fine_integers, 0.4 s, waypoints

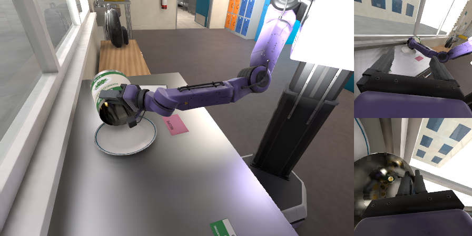R 565 -675 931, 22 -97 -10, 50 2 86, 14. L 541 46 1115, 2 -100 -7, -100 -2 5, 94. Camera 932 -225 1257, -72 -35 -60, -47 88 5
56532,-67498,93088,15656,6097,-2234,1368,54100,4602,111508,13001,-12109,11503,9400

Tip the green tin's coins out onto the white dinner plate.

57454,-65841,92501,14365,6508,-3265,0,54054,4652,111527,12995,-12108,11508,9400
